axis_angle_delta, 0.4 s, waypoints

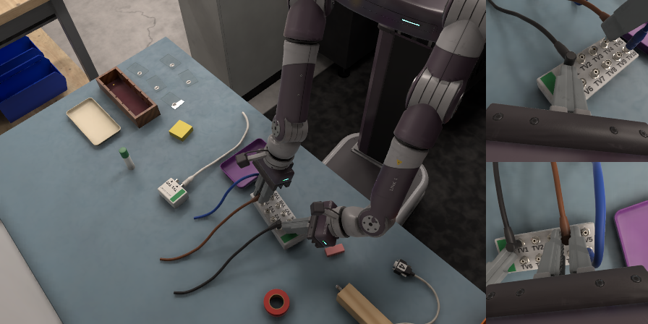R 576 -25 873, 35 -12 -93, -33 -94 0, 12. L 595 74 848, 37 -75 -54, -90 -43 -2, 0. Camera 982 383 1838, -38 -43 -82, -66 75 -9

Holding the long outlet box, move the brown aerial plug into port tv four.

right position: 0.1 0.0 -0.8; rotation: -0.23 0.97 -0.08 0.1; gripper: 0.0
left position: -0.6 -0.2 -1.6; rotation: 0.64 0.77 0.00 2.1
